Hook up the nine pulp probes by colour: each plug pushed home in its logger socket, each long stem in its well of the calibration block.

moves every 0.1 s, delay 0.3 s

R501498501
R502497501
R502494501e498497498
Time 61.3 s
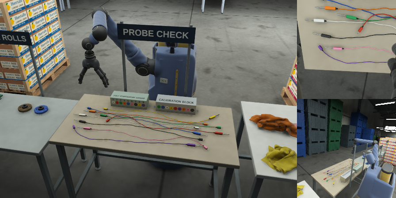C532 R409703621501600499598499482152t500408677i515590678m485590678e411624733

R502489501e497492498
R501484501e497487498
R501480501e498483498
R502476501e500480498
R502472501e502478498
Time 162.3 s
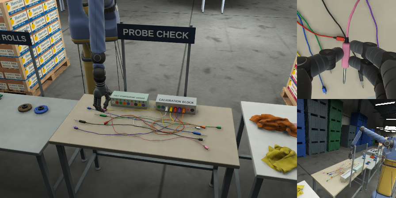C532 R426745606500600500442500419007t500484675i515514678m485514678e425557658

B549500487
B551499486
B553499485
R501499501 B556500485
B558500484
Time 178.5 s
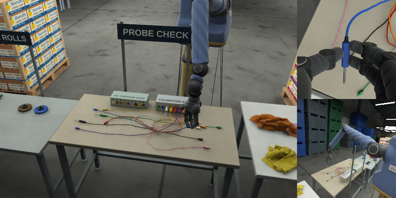C532 R563739554500600500465500594007t500484675i515513677m485513677e572568634

hold
hold
B499500501
R500498501500499500500 B496500502
B492500503
B489501504
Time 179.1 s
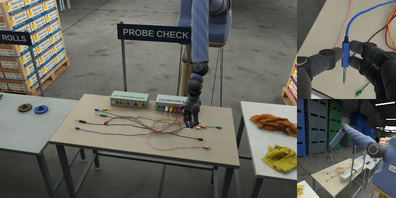C532 R563738553500600500463500593007t500484675i515513677m485513677e572568634

B485501506
B481501507
B477501509
R499499502 B474501510
B470501511
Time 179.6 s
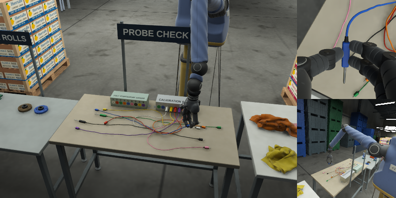C532 R561738554499600500461500592007t500484675i515513677m485513677e569567636

B467502513
B464502515
B460501515
B457501516
B454502518
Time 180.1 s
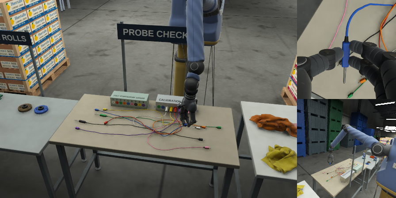C532 R558738558500600500457500590007t500484675i515513677m485513677e562568639

B451502519
B449502520
B447502521
B444502521
B441502522
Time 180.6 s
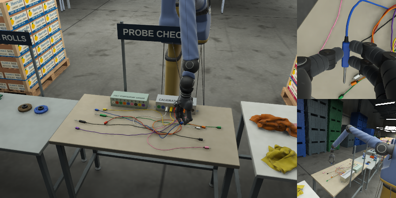C532 R551738562500600500451500587007t500484675i515513677m485513677e550568644

B439502523
B438502524
B436502525
B434502526
B433502526
